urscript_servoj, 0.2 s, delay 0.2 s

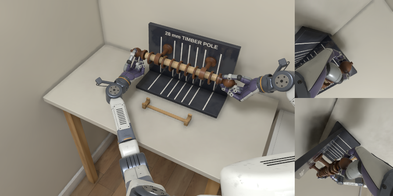R joints 78 8 -66 61 96 -57 136, 681 153 181, 13 99 -1, 14 -2 -99, 21, tips 16 30 124, 24 66 124, 6 66 124, -10 42 56, -22 41 51. L joints 38 22 32 63 83 -46 103, 730 544 178, 69 -9 72, -71 10 69, 35, tips 15 -22 124, 23 -72 126, 6 -71 125, -10 -43 56, -22 -41 51. Torso joints 637. Base. Camera -138 130 866, 65 28 -71, 38 -93 -2
servoj([1.3695, 0.1471, -1.1553, 1.0733, 1.6754, -0.9923, 2.3790]) # right
rq_move(199) # right
set_thumb([0.016, 0.030, 0.124]) # right
set_index([0.024, 0.066, 0.124]) # right
set_middle([0.006, 0.066, 0.124]) # right
set_ring([-0.010, 0.042, 0.056]) # right
set_little([-0.022, 0.041, 0.051]) # right
servoj([0.6670, 0.3792, 0.5605, 1.0994, 1.4401, -0.8056, 1.8020]) # left
rq_move(163) # left
set_thumb([0.015, -0.022, 0.124]) # left
set_index([0.023, -0.072, 0.126]) # left
set_middle([0.006, -0.071, 0.125]) # left
set_ring([-0.010, -0.043, 0.056]) # left
set_little([-0.022, -0.041, 0.051]) # left
set_torso([0.637])
set_base([0.000, 0.000, 0.0000])

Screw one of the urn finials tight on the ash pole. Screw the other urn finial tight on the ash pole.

servoj([1.3600, 0.1552, -1.1558, 1.0917, 1.6596, -0.9689, 2.3712]) # right
rq_move(185) # right
set_thumb([0.016, 0.027, 0.124]) # right
set_index([0.024, 0.069, 0.125]) # right
set_middle([0.006, 0.068, 0.124]) # right
set_ring([-0.010, 0.041, 0.056]) # right
set_little([-0.021, 0.041, 0.052]) # right
servoj([0.6561, 0.3922, 0.5454, 1.1094, 1.4127, -0.8117, 1.8526]) # left
rq_move(145) # left
set_thumb([0.015, -0.017, 0.124]) # left
set_index([0.023, -0.076, 0.126]) # left
set_middle([0.006, -0.075, 0.125]) # left
set_ring([-0.011, -0.043, 0.056]) # left
set_little([-0.021, -0.041, 0.052]) # left
set_base([0.000, 0.000, -0.0005])
